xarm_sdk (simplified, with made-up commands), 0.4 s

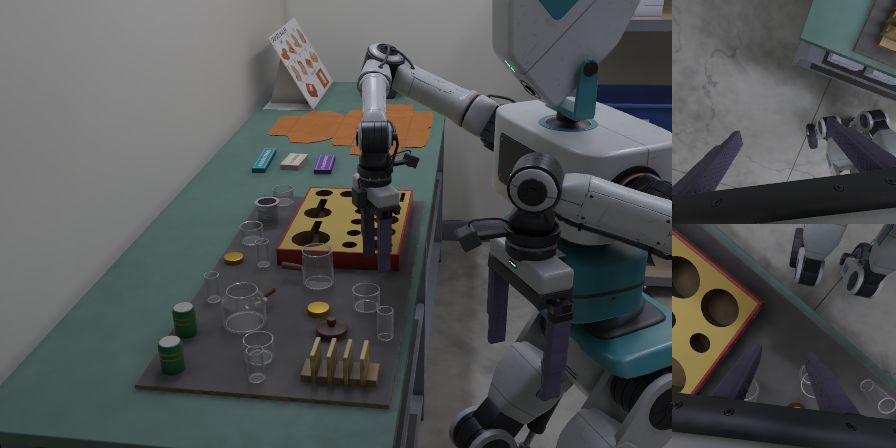R 362 -195 78, 0 0 -100, -5 100 0, 66. L 365 368 189, 0 0 -100, 0 -100 0, 128. Base. Camera 863 1138 802, -27 -87 -41, -95 31 -3
right.set_servo_cartesian([361.7, -195.1, 78.2, -179.8, 0.0, -177.4])
right.set_gripper_position(440)
left.set_servo_cartesian([365.1, 368.4, 188.9, 179.9, 0.0, 0.0])
left.set_gripper_position(850)
base.move(0.0, 0.0, 0.0)

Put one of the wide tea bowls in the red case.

right.set_servo_cartesian([396.4, -147.2, 81.8, -179.8, 0.0, -177.4])
left.set_servo_cartesian([365.6, 368.5, 189.5, 179.9, 0.0, 0.0])
base.move(-0.2, 0.0, 0.0)
